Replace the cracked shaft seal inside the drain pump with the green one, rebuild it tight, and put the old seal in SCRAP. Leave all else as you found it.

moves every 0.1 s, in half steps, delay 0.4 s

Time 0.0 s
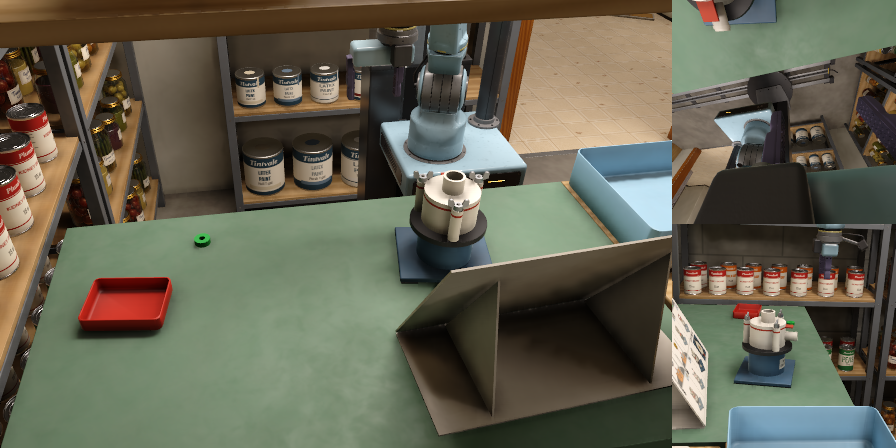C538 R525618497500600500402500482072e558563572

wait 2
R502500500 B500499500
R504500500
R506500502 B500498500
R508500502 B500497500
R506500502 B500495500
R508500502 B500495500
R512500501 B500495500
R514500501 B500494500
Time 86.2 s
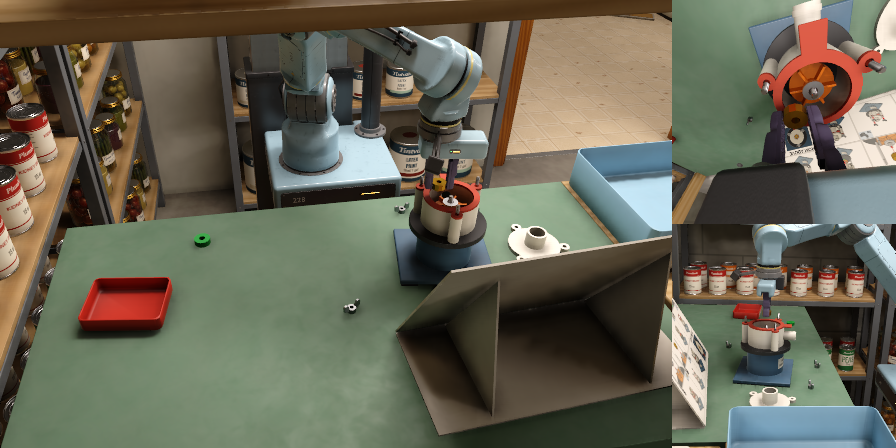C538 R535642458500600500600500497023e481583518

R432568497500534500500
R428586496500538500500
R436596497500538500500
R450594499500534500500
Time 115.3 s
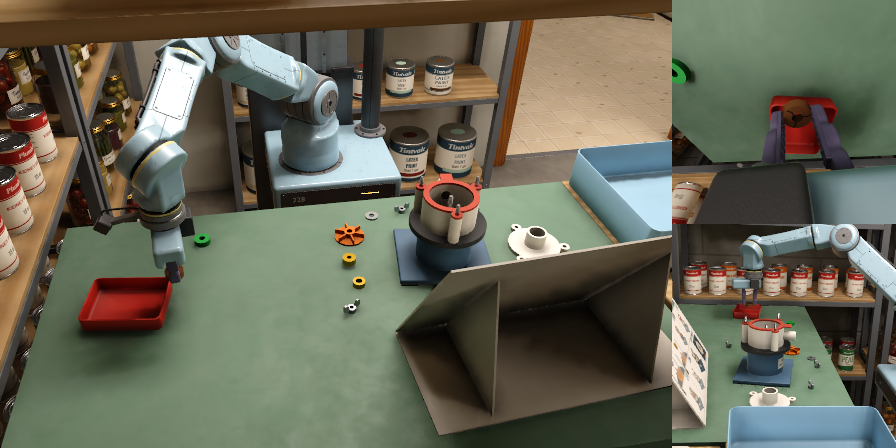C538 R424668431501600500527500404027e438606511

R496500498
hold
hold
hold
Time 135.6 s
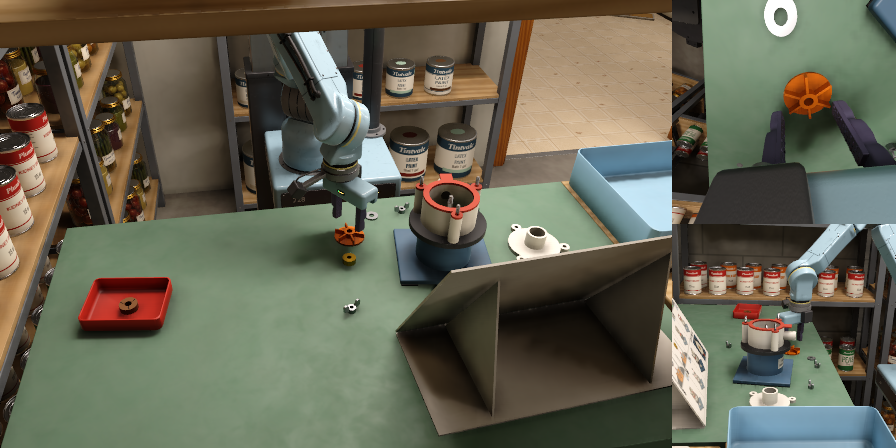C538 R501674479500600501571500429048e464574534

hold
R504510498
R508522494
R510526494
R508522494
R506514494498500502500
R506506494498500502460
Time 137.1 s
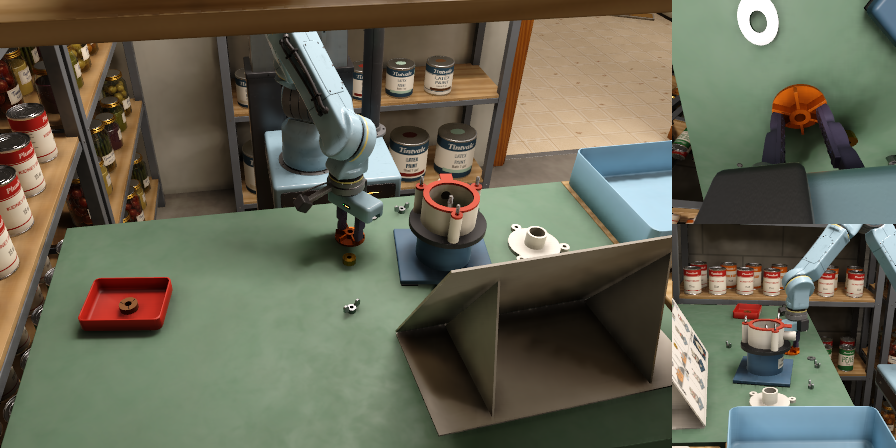C538 R504679477499600500570500429032e466578528

R504446498500498500500
R514414495500494500500
R524398491500492500500
R531398488500492500500
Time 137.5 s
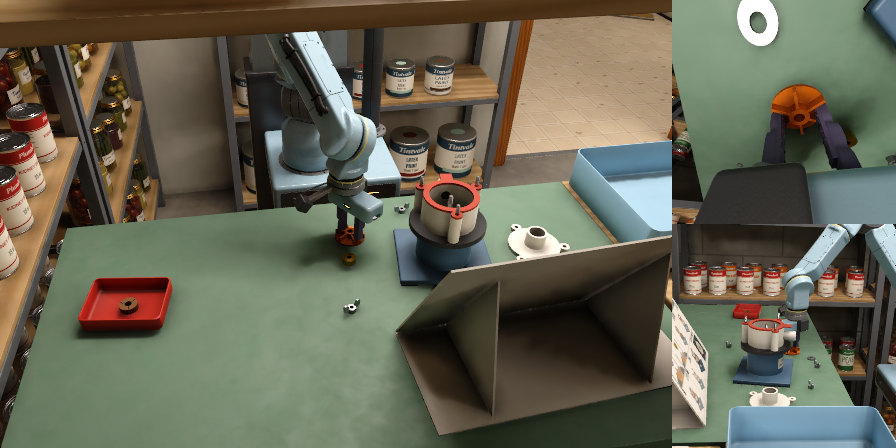C538 R504679477499600500570501429031e466577529

R537410486502492500500
R555410479502488500500
R575410472500486500500
R594428465500486500500
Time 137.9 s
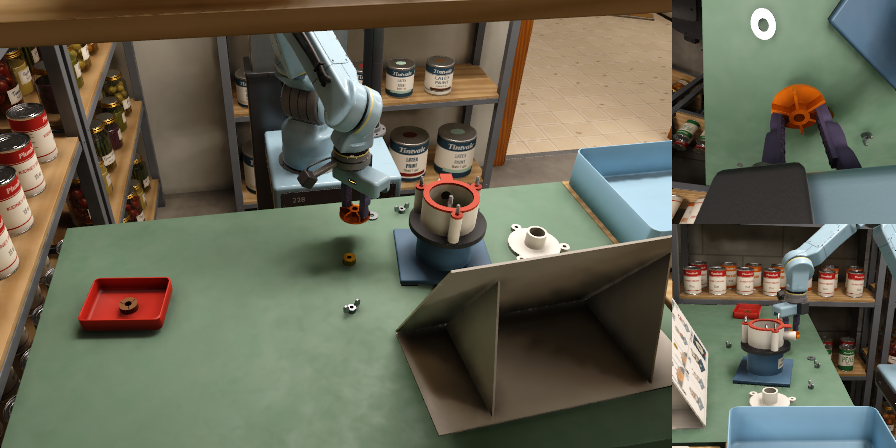C538 R508660475500600499574500432031e469571538

R606456459500486500500
R610484456500486500500e556546425
R600504461500488500500
R569516473500492500500
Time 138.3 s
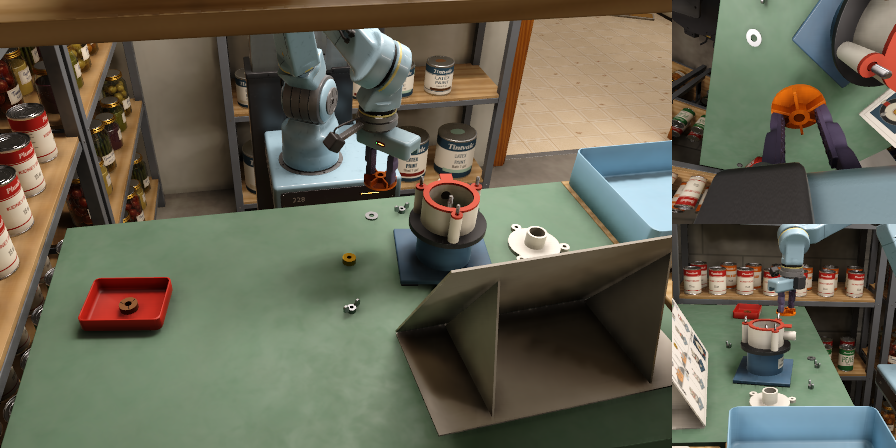C538 R521640471500600500579500439031e476572534

R537516486
R514510495498498500500
hold
hold
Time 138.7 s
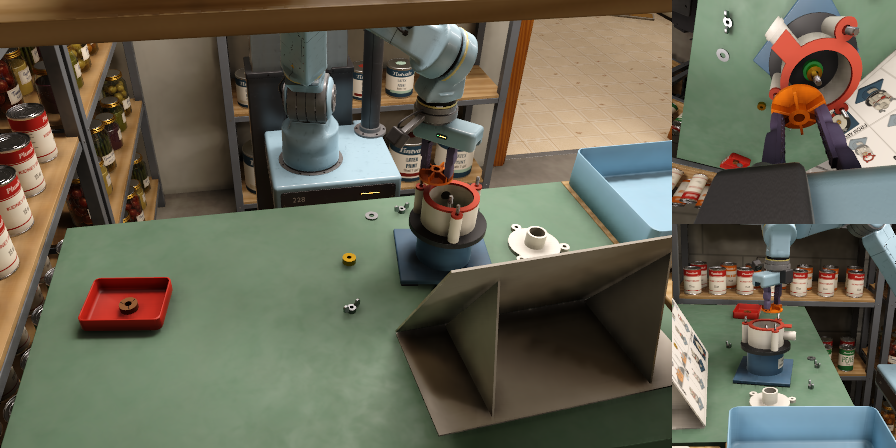C538 R543637462500600501585500447031e488581520

hold
hold
hold
hold
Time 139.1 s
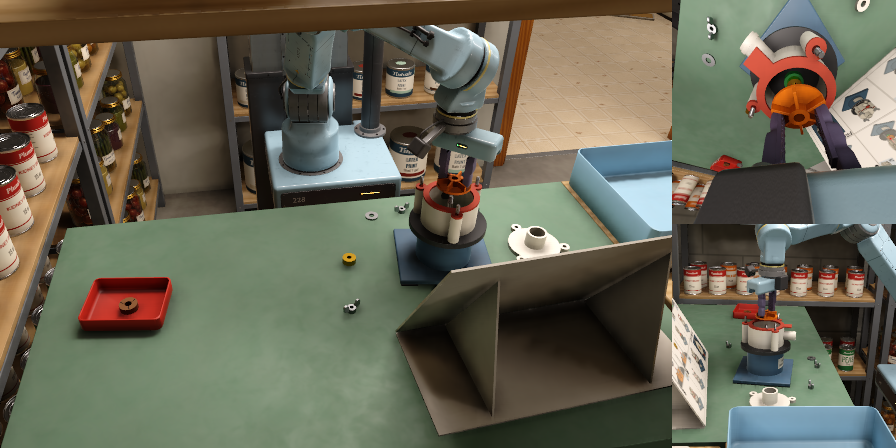C538 R546639461500600500586500448031e489582519

R500512498
R500524498
R498528498
R498524500
R500522500
R500524500
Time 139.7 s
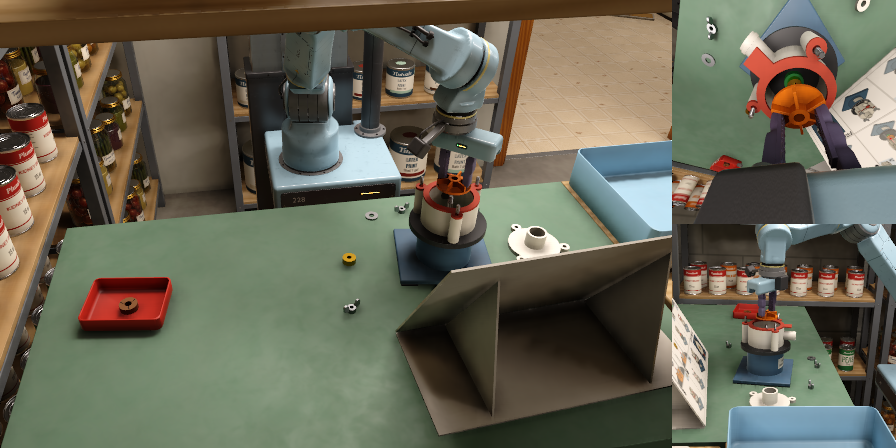C538 R546641461500600500586500448031e489583519

R500528500
R500528500
R500524500
R500520500
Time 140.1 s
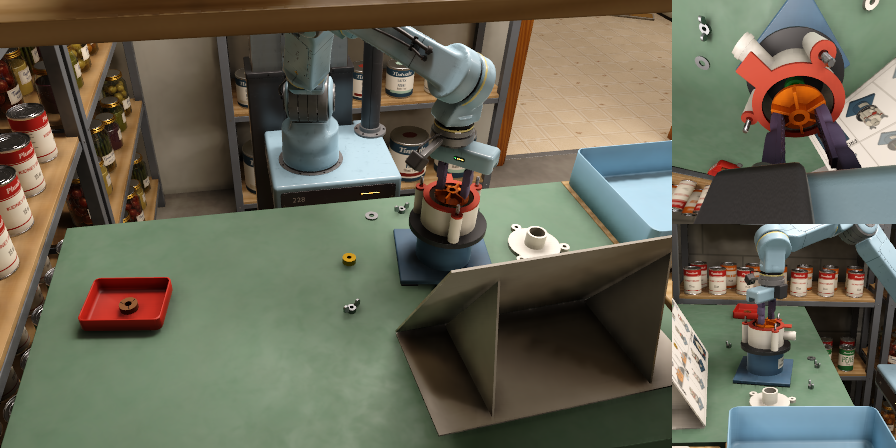C538 R546646461500600500586500448031e488584517

R500512500
hold
hold
R500500500
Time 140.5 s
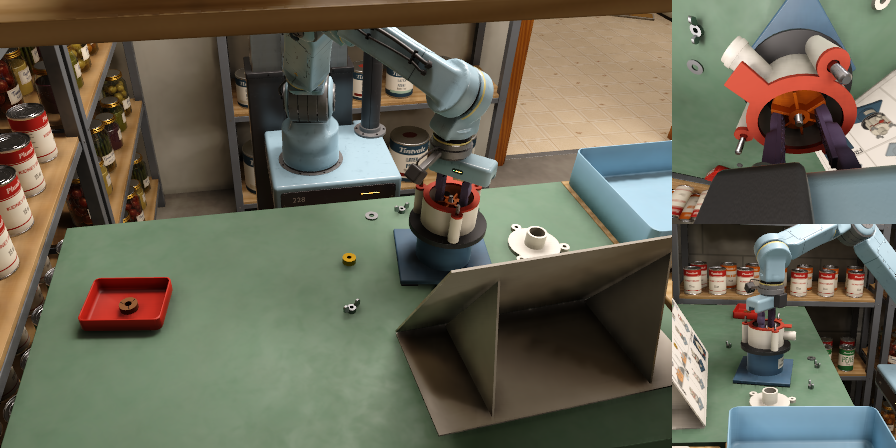C538 R546652461500600500585500448031e488585516

hold
hold
hold
R500500500500500500511
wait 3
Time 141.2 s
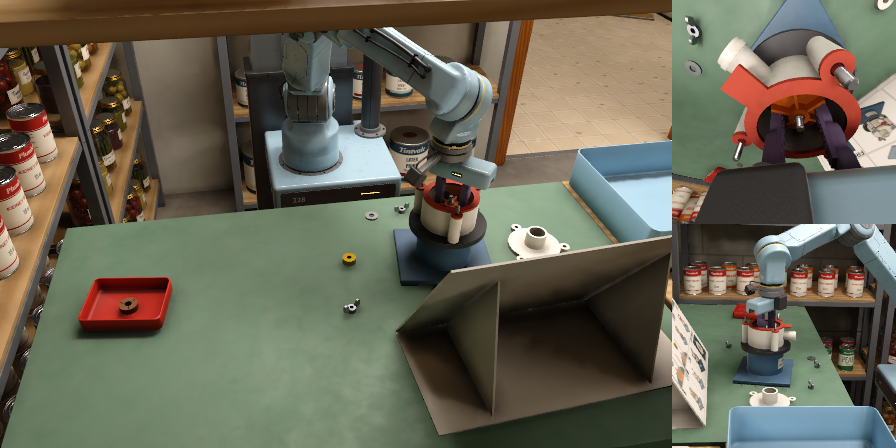C538 R546652461500600500585500448031e488585516

R500502500
R496504502
R494506502
R496504502
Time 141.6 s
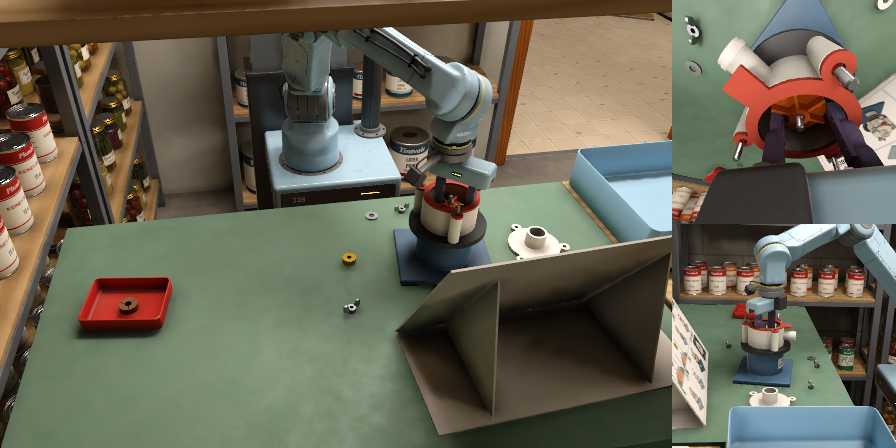C538 R546652461500600500585500448042e488585516

hold
hold
R498480502
R496456502
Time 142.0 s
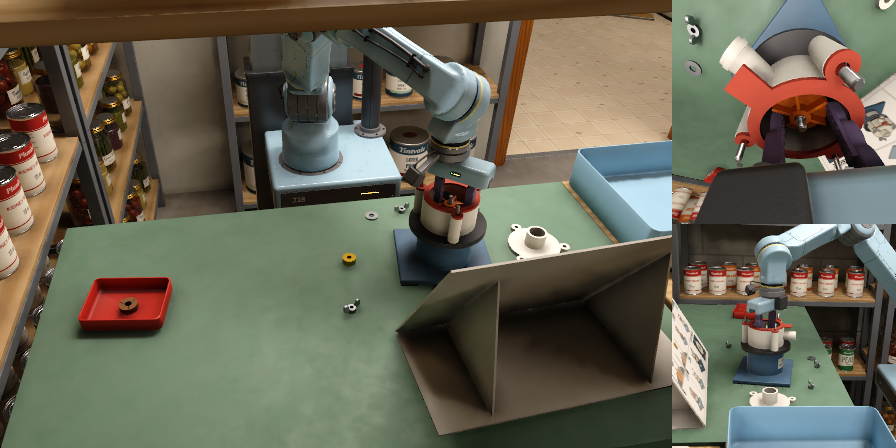C538 R545652461500600499586499448042e487585516

R492440508
R483442517502498500496
R458460542
R433480565500498500500
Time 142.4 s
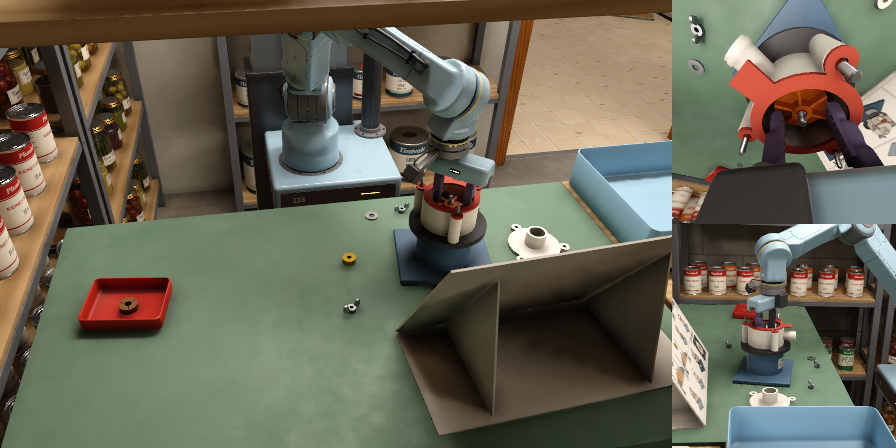C538 R545648462500600500585500448042e487583518

R428500574
R435520565500498500500
R443548557
R448568551502498500500e472486533
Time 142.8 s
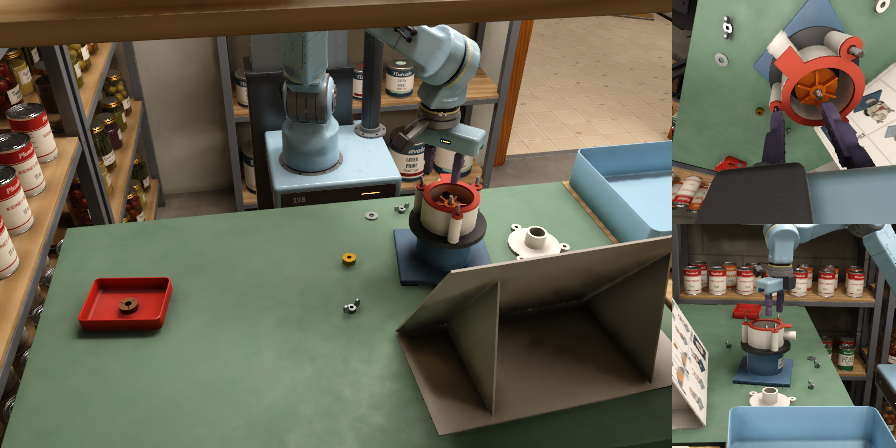C538 R536639470500600500586500449038e481575529

R454584546e475496515
R456592544500498500500e478500505
R464594540500496500500
R469588530
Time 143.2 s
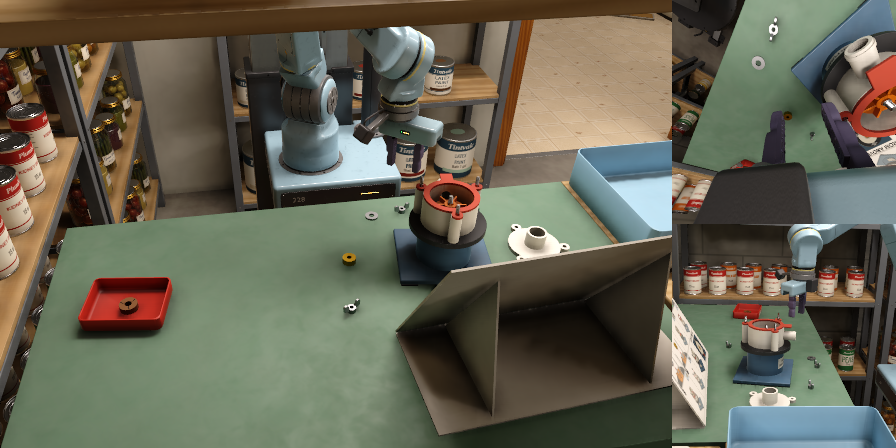C538 R524648483500600500587500451038e474568542

R479564519
R489538513
R496516506
hold
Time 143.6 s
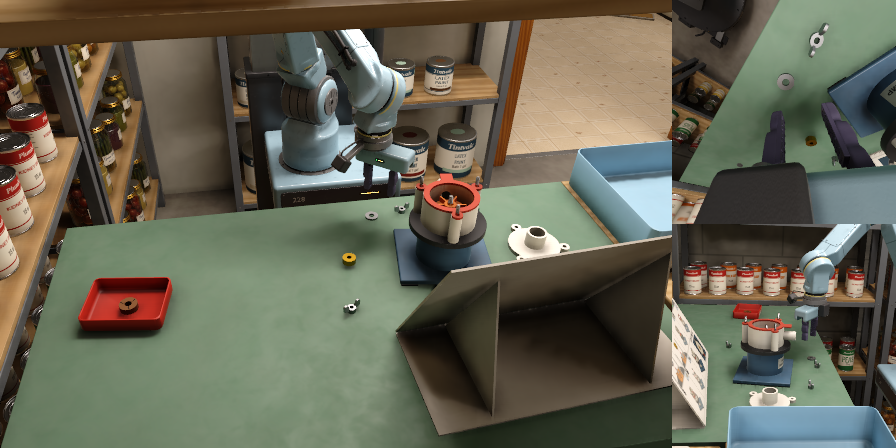C538 R515668491500600500588500452038e470570540

hold
R500500500
hold
hold
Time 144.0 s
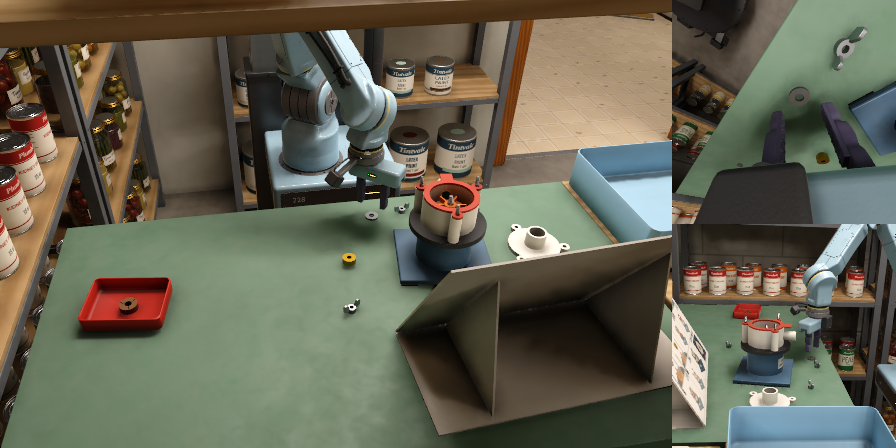C538 R514673493500600500588500452038e470571538

hold
R500516498
R502532498500498500500
R502534498
R504526498
R506518498
R508512496500500500462
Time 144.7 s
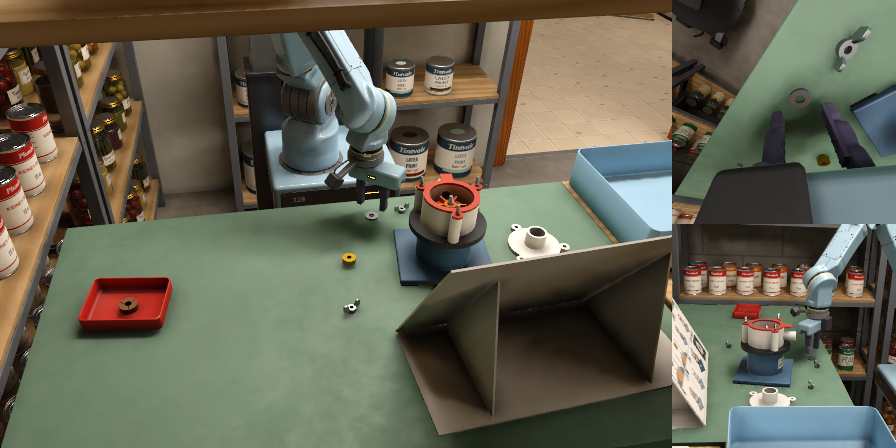C538 R514677493500600500588500453038e470572536

hold
R502502498
R502500500
R502500500
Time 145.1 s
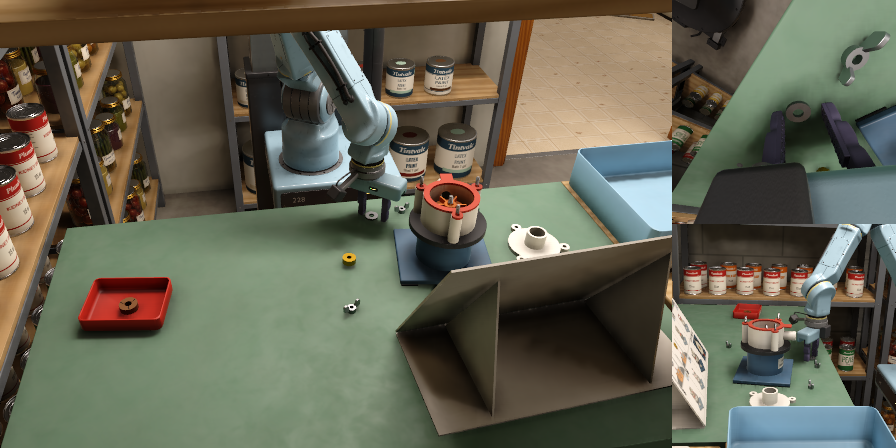C538 R515681492500600500588500453038e471574532

hold
hold
R500478500
R502452498
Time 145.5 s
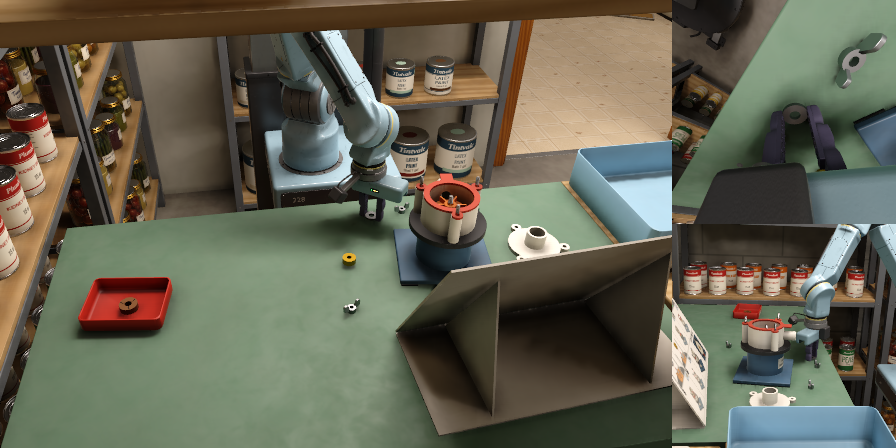C538 R516681492500600500588500453023e471574531

R508422492
R515406485
R517406485
R519420481500498500500
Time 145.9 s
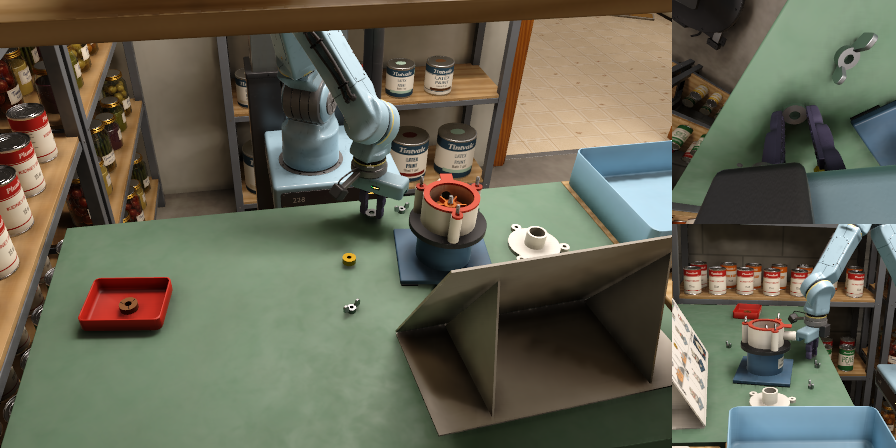C538 R516674492500600500588500453023e471572535

R530426468
R544426456
R550430449
R551436447500498502500
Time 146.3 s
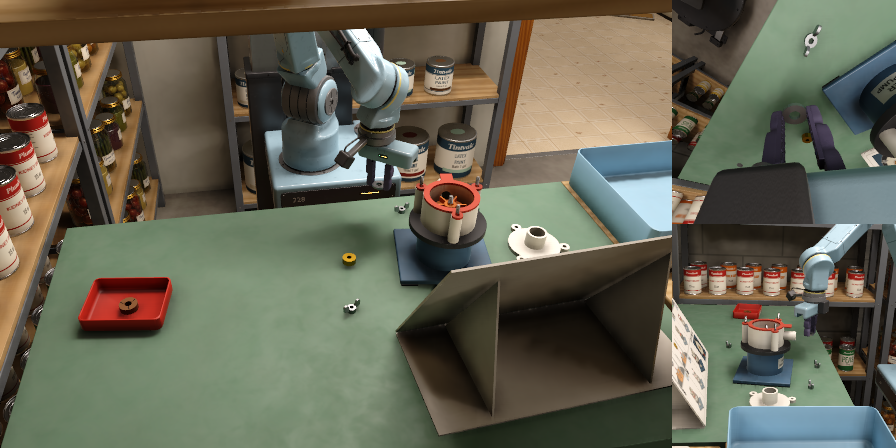C538 R520655487500600500589500454023e472568544

R542458458
R534478464
R540492456
R553500445500498500500
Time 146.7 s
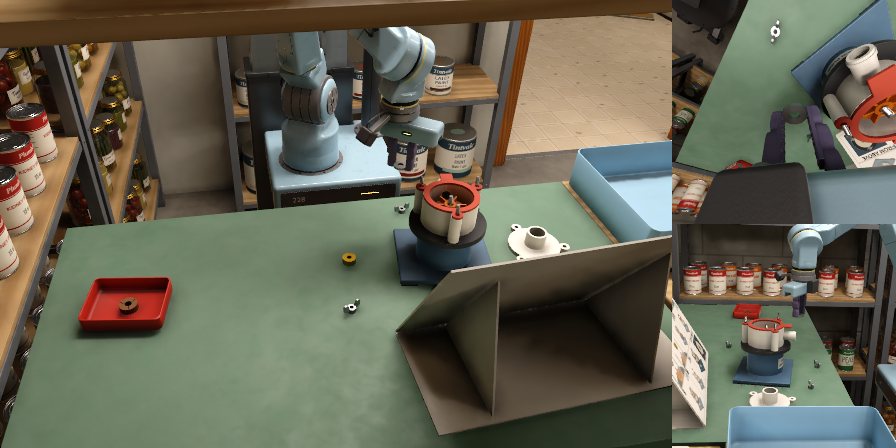C538 R531640477500600500589500455023e477570537

R557506445
R548508454
R532512466
R521512479
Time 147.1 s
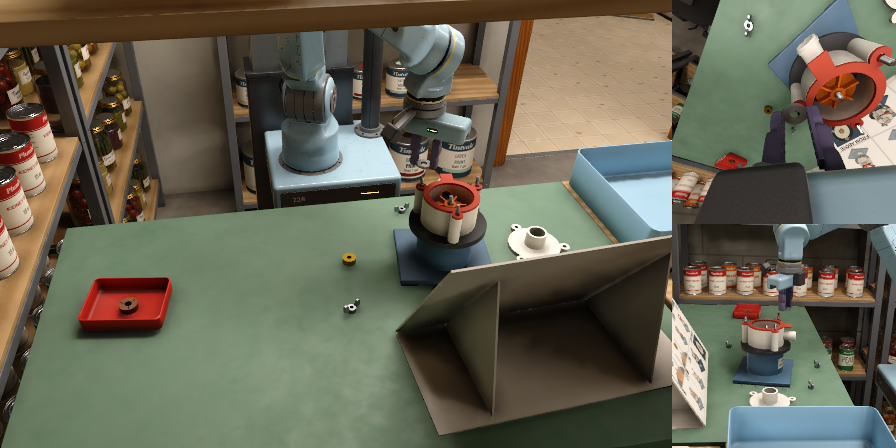C538 R539638468499600500589501455023e483576527

R509508490
hold
hold
hold
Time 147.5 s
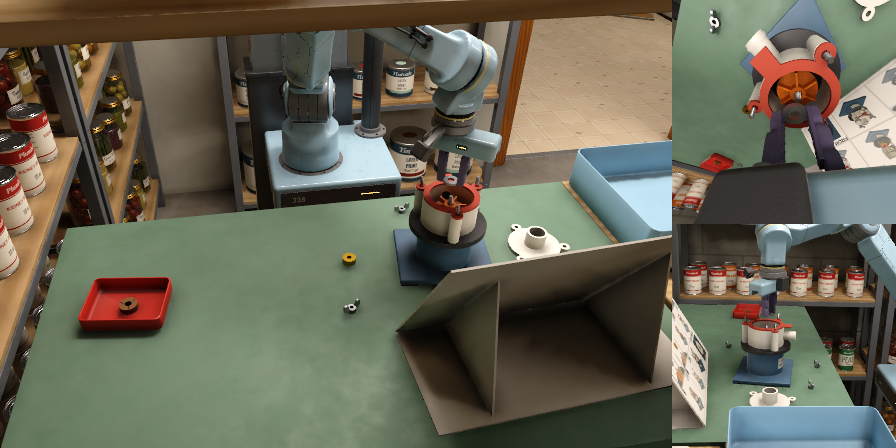C538 R546641461499600500589501455023e490583519

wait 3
R498510500
R498522500
R498526498500500498500
R500522498
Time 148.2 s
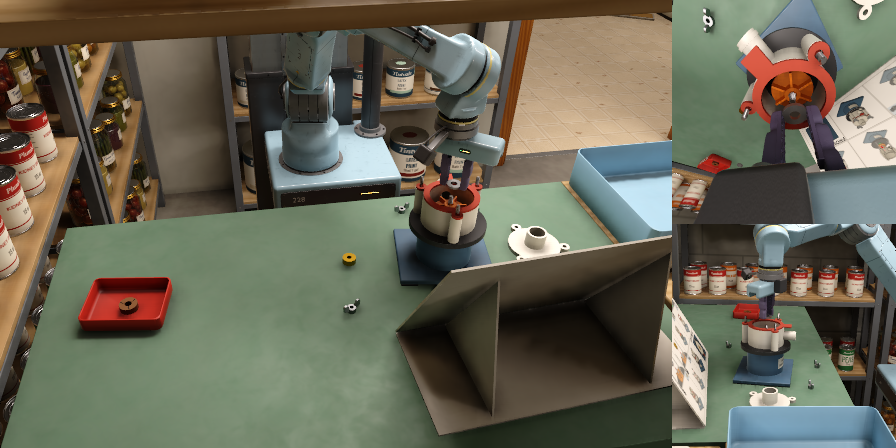C538 R547641460499600500589501455023e490583518

R500520500
R500522500
R500520500
R500516500e494508492
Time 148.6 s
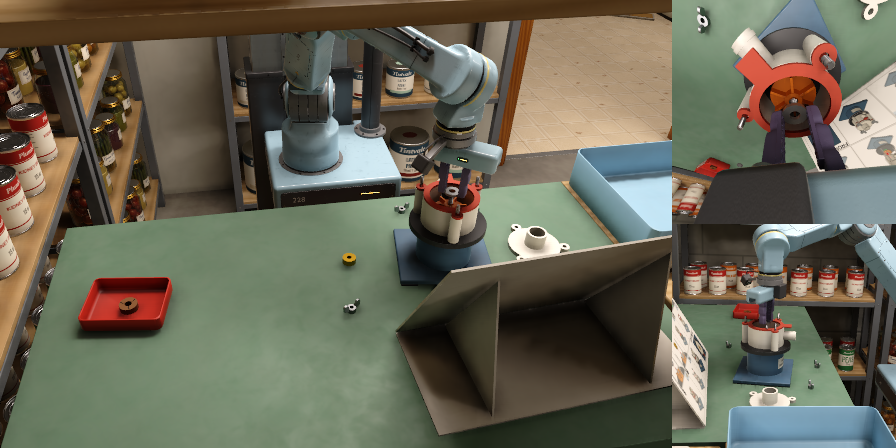C538 R547646460500600500590500455023e489584517

R500508500
hold
hold
R500500500500498500510
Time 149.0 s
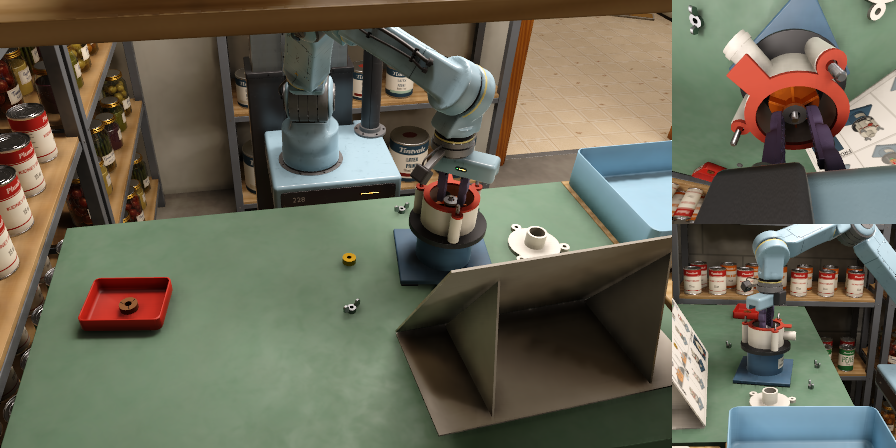C538 R547650460500600500589500455023e488585516

R500500500500500500509
hold
hold
hold
hold
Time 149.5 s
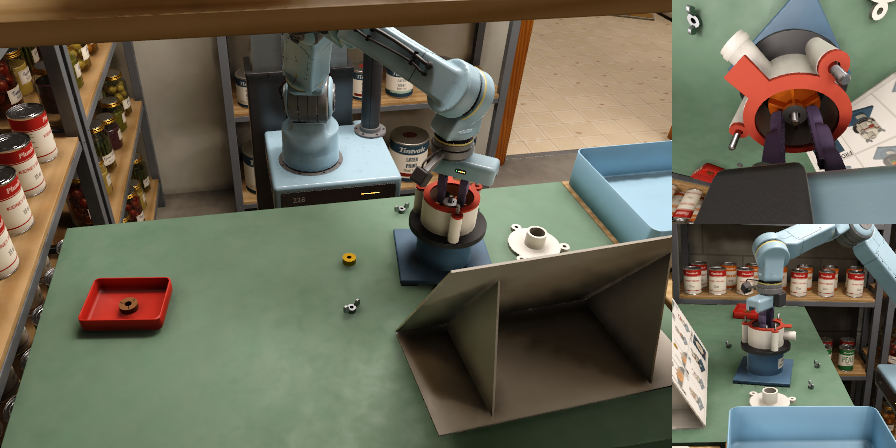C538 R546650460500600500590500456032e488586515

R496486502
R492470502
R488454503
R482450499500504500505
R456462498500508500500
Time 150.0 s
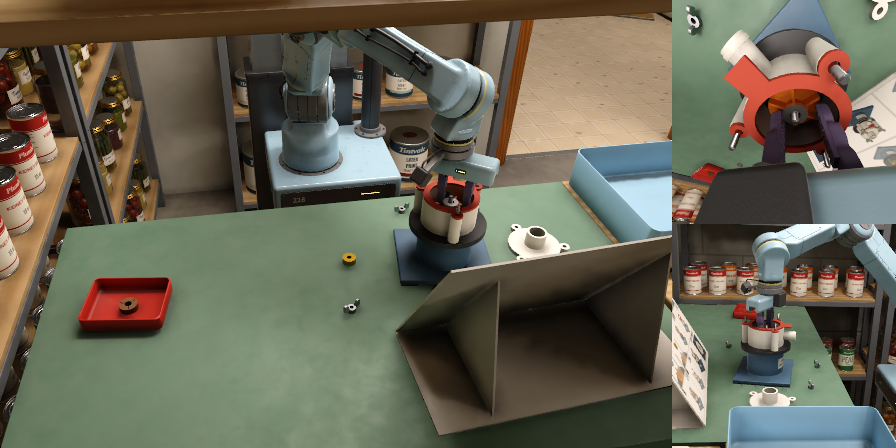C538 R546649460500600500589500455032e488585516

R426482496500512500500
R406512495500516500500
R400542495500516502500
R408568495500516500500e444500505
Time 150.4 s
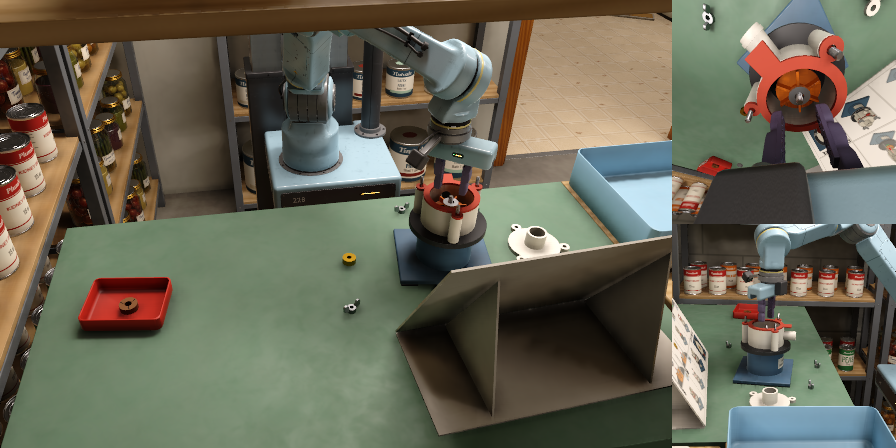C538 R543641460500600500589500454036e485581520

R420584494500518500500e448510493
R428594496500518500500
R436594497500516500500
R448580499500512500500
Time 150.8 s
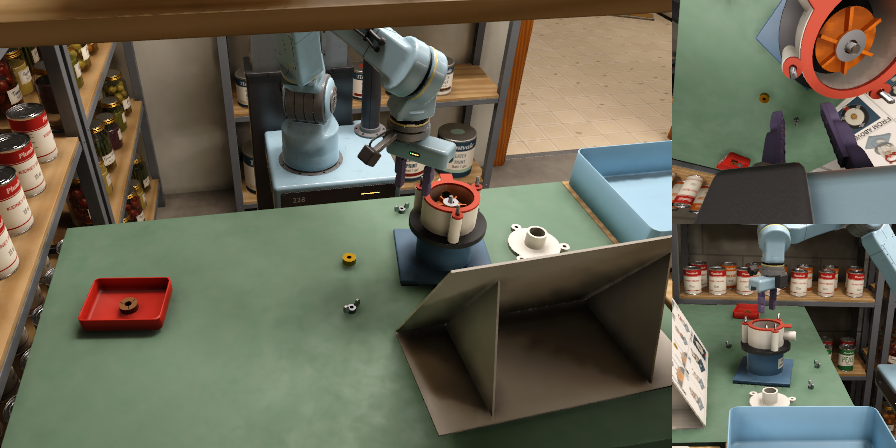C538 R523646459500600500583500444037e474579524

R460564498500510500500
R476540499500506500500
R486522499500504500500
R494508500
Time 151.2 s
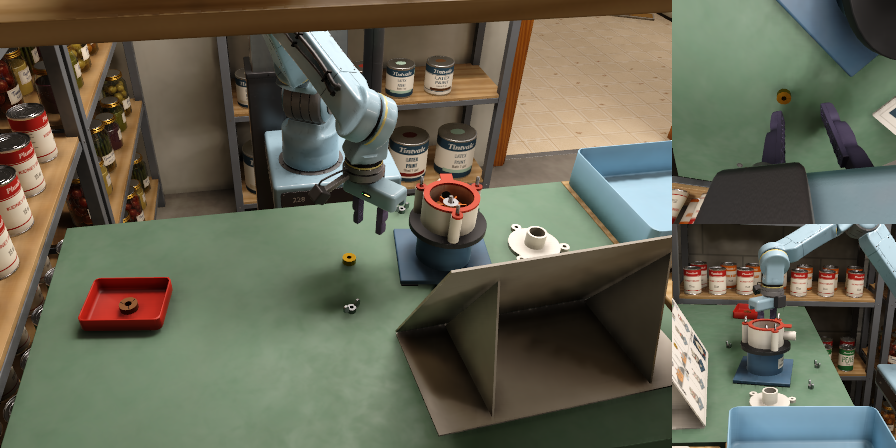C538 R507666458500600500575500434037e466583521

hold
hold
hold
hold
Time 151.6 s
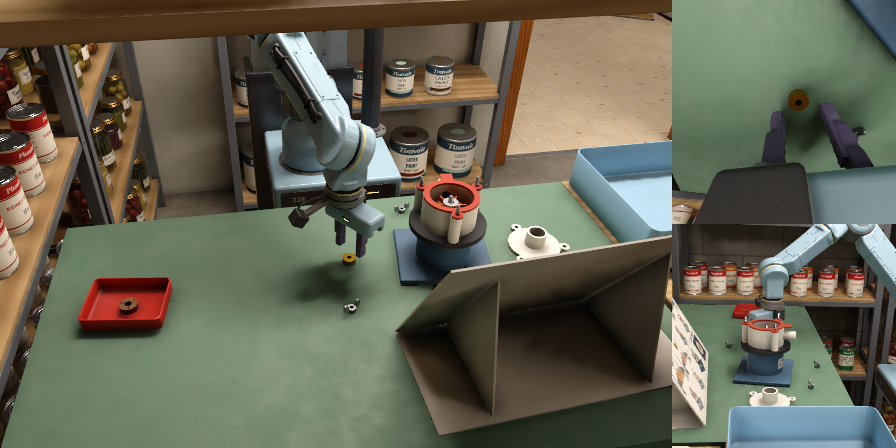C538 R503673458500600500572500431037e463585519

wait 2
R502514498
R502526498
R502532498
R504528498
R506520496
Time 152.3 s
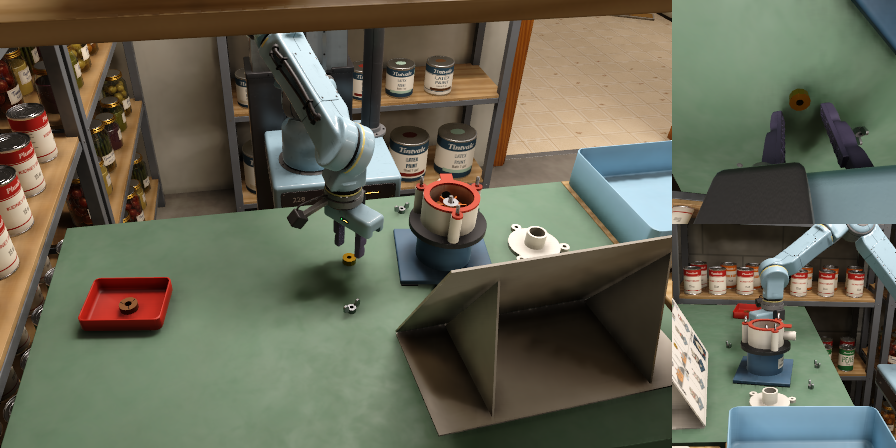C538 R503674458500600500572500431037e464585519

R506510496500500500463
R504504496
hold
hold
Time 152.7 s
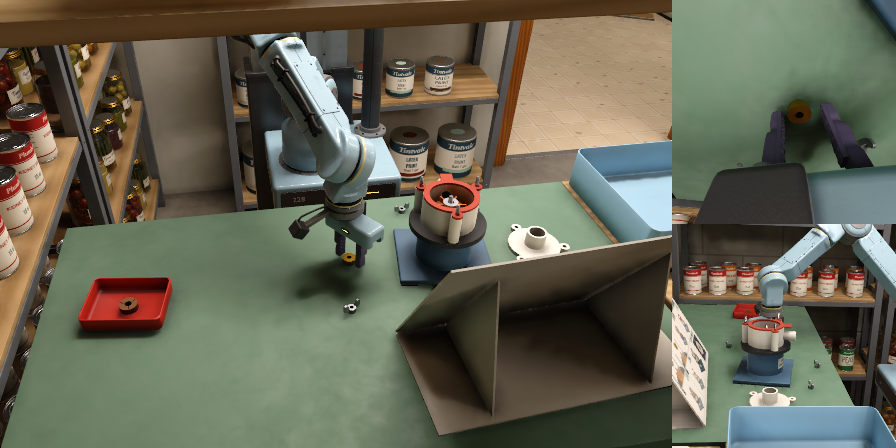C538 R504680457500600500572500431037e464588516

hold
hold
R502478500
R506454500500498500500
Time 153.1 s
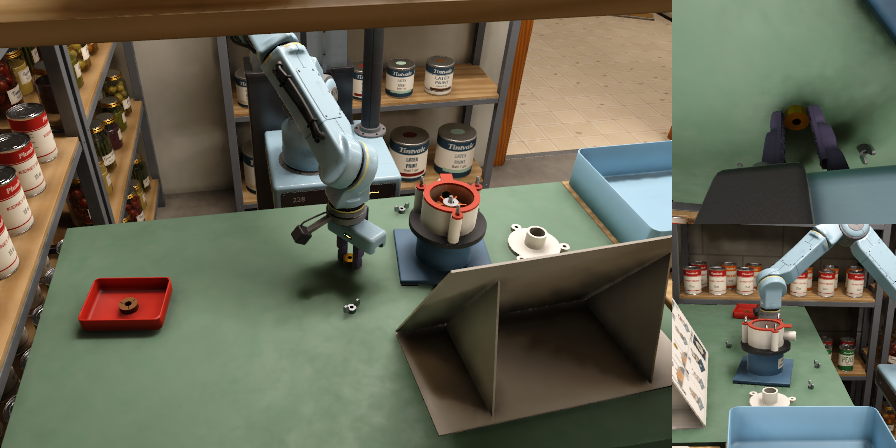C538 R504681457500600500572500430024e464588515

R522426503500492500500
R538410504500486500500
R552400503500482500500
R562400505500480500500
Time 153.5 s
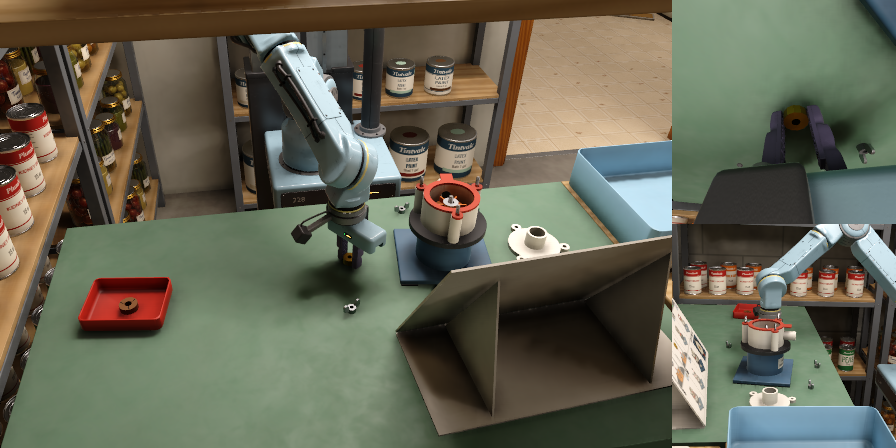C538 R504678457500600500572500431024e465586517

R572408504500478500500e536488508
R582416506500478502500e542496498
R592432507500478502500
R601450509500478500500
